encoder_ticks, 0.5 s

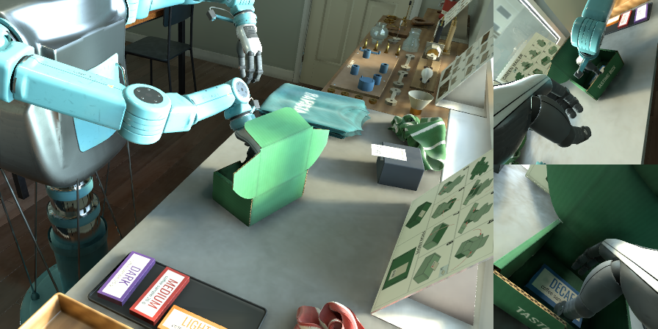R joints 79 -11 -93 62 36 -93 107, 544 60 59, 5 -2 -100, 86 -50 5, 64, tips 15 7 125, 21 86 126, 4 86 126. L joints 82 82 -67 123 96 -61 -5, 419 292 224, -1 0 -100, -71 71 0, 26, tips 15 -26 124, 21 -67 125, 4 -68 125. Torso joints 316. Base. Camera 719 -818 688, -20 81 -55, 95 29 8
2945,1922,988,2757,2452,986,3264,64,15,7,125,21,86,126,4,86,126,2986,2984,1281,3452,3142,1350,1995,26,15,-26,124,21,-67,125,4,-68,125,316,0,0,2048

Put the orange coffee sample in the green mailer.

3002,1976,966,3002,2432,799,3366,64,15,8,125,21,86,126,4,86,126,2987,2983,1281,3452,3141,1350,1997,26,15,-26,124,21,-67,125,4,-68,125,316,0,0,2048
